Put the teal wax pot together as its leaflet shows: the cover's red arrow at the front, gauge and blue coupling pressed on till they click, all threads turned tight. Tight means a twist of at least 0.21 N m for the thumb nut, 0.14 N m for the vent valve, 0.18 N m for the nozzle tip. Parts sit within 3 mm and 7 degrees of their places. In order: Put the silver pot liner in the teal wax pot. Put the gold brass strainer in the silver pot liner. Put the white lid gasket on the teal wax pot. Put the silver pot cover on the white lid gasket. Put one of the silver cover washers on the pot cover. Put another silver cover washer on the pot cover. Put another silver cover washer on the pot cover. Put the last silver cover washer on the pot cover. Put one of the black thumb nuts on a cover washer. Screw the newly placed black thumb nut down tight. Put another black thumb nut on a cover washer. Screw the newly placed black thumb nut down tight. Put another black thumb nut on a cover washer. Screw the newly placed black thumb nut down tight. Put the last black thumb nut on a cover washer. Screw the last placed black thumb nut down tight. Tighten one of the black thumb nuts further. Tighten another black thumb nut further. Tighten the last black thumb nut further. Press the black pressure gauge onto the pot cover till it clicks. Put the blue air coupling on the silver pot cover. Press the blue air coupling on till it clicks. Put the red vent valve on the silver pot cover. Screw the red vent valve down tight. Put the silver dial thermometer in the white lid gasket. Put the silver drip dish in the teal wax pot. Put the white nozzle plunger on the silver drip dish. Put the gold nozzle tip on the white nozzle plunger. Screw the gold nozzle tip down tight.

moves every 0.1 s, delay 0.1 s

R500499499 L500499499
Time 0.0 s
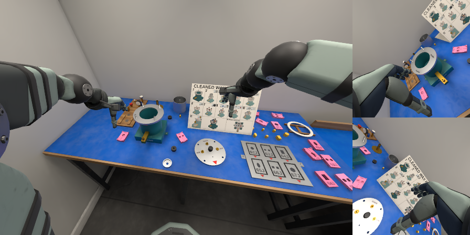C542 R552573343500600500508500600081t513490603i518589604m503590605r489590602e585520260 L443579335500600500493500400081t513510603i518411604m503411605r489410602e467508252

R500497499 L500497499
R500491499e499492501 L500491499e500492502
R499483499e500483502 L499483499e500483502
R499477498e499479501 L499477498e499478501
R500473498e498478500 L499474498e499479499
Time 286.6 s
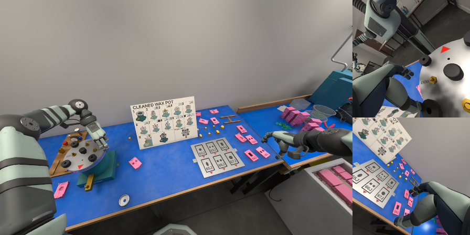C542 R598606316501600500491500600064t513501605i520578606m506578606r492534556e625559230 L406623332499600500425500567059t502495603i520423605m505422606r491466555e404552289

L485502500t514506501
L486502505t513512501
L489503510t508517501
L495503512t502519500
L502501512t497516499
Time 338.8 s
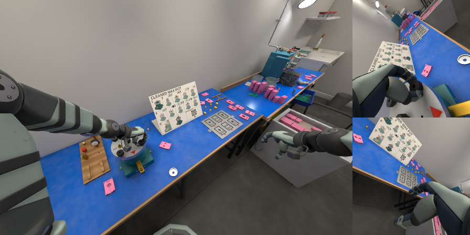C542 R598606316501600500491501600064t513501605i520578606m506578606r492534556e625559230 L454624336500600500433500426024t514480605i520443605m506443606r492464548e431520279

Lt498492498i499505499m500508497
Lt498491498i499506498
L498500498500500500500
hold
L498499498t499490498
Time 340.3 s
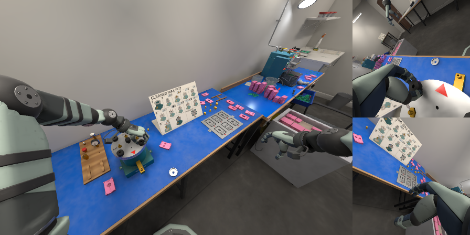C542 R598606316501600500491500600064t513501605i520578606m506578606r492534556e625559230 L454624336500600500400500494022t513478604i519444605m503443606r492464547e426530288

L499500499500511501500t498480493i500512497m501514495
Lt496477491i499514496m501515494
Lt497474490i499515496m501516494
L498500498500503500500t497472489i498515495m501517493
L498500499500522500500
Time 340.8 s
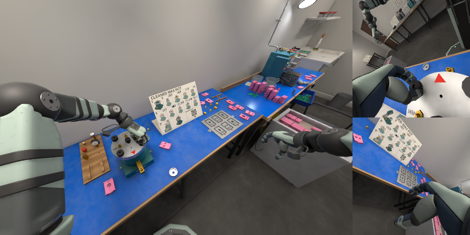C542 R598606316501600500491501600064t513501605i520578606m506578606r492534556e625559230 L454624336499600500402499522022t515478604i520444605m504444606r492464547e427534292

L498500499499540500500
L498501499499530500500
L498501499500510500500
Lt495472489m499517493
hold
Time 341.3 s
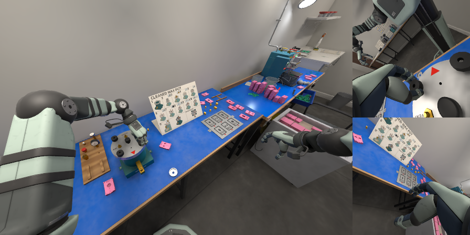C542 R598607316501600500491501600064t513501605i520578606m506578606r492534556e624559230 L454624336500600500420500559022t517478604i520443605m506444606r492464547e429541297

L497500498500504501500
L498500499499523501500t494472489
L498500499499540500500
L497500499500530500500t492472489
hold
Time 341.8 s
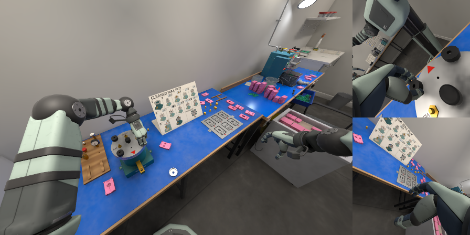C542 R598606316501600500491501600064t513501605i520578606m506578606r492534556e625559230 L454624337500600499443501582022t518478604i519443605m504444606r492464547e432547300

hold
Lt488473489
L497500498500503500500
L497500498500517501500t487473488
L497500499500529501500
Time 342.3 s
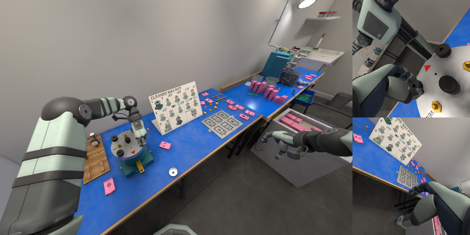C542 R598606316501600500491500600064t513501605i520578606m506578606r492534556e624559230 L454624337500600500452500587022t519478604i519442605m504444606r492464547e432548301

L497500499499521501500
hold
L495500498500502500500t491474489i499517495
hold
hold
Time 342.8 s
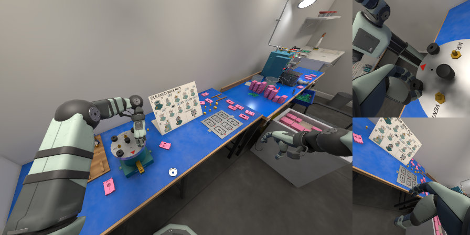C542 R598607316501600500491501600064t513501605i520578606m506578606r492534556e624558230 L453624337500600499477501597022t512477604i519442605m504445606r492464547e435551303

Lt496481493i499513496m501512494
Lt498493498i500505499m501504498
Lt501500500i500499500m500499500
Lt500501500
Lm500499500
Lt499501500i500499500m500499500
Lt500503500i500498500m501498500
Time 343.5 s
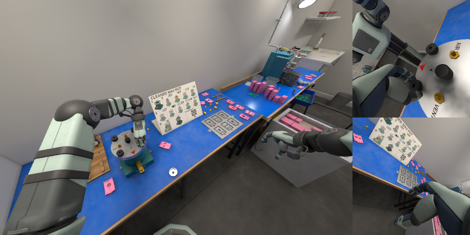C542 R598606316501600500491501600064t513501605i520578606m506578606r492534556e624558230 L453624337500600499478501598026t512479604i519439606m503442606r492464547e436551303

Lt500507500i500494500m501493499r500501502
Lt500507500i501493500m501492499r500502505
Lt500505500i501496500m502493498r500502506
Li501500499m502498499r500502506
Li500502500m501501500r500501504
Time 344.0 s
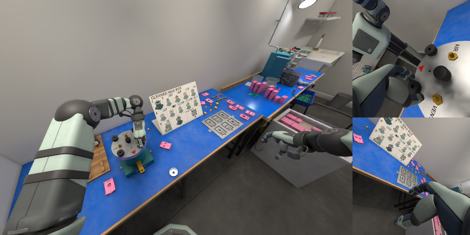C542 R598606316501600500491501600064t513501605i520578606m506578606r492534556e625559230 L453625337499600499478501598041t512486604i520433606m504433605r492466552e437551303

Li500502500r500500503
hold
hold
L499497498
L500493498
L501489498
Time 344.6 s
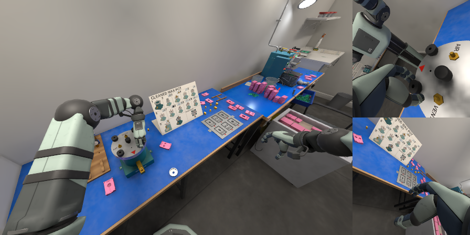C542 R598606316501600500491501600064t513501605i520578606m506578606r492534556e625559230 L453624337499600499478501597039t512487604i520435605m505435605r492466555e437551303

L500487498
L500489498
L500492499
L499496499
hold
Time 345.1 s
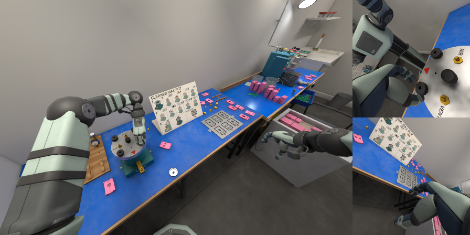C542 R598606316501600500491500600064t513501605i520578606m506578606r492534556e625559230 L454619337499600499478501597039t512487604i520435605m505435605r492466555e435548302

L499500498
hold
hold
hold
L496497499500497500500t501497500i500502500m500503500
L492494501500493500500t501492499i500504499m500504499
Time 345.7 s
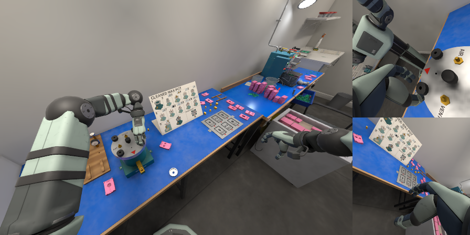C542 R598606316501600500491501600064t513501605i520578606m506578606r492534556e625559230 L454618337499600499477501597039t512487604i520435605m505435605r492466555e435548301

L485492503500485500500t500499500i500501500m500501500
L479492504500478500500t500497500i500502500m500502500
L475494505500473500500t500502501i500500501m500500501
L472496506500470500500
L472497507500470500500
